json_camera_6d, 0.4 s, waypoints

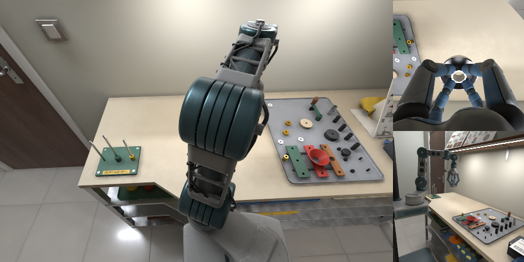R 146 -55 645, 0 61 79, -74 -53 41, 26, tips 0 -22 157, 23 0 156, 0 23 156, -22 0 157. Base. Head -3 52. Camera 730, 0 -62 -78
{"arm": {"position": [0.146, -0.055, 0.645], "rotation": [-0.675, 0.587, -0.448, -0.738, -0.533, 0.414], "gripper": 0.026, "thumb": [0.000, -0.022, 0.157], "index": [0.023, 0.000, 0.156], "middle": [0.000, 0.023, 0.156], "ring": [-0.022, 0.000, 0.157]}, "base": [0.000, 0.000, 0.000], "head": [-0.050, 0.899]}

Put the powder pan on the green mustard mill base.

{"arm": {"position": [0.000, -0.047, 0.638], "rotation": [-0.669, 0.587, -0.456, -0.743, -0.531, 0.407], "gripper": 0.012, "thumb": [0.000, -0.014, 0.153], "index": [0.010, -0.002, 0.150], "middle": [0.000, 0.010, 0.150], "ring": [-0.010, -0.002, 0.151]}, "base": [0.000, 0.000, 0.000], "head": [-0.049, 0.900]}
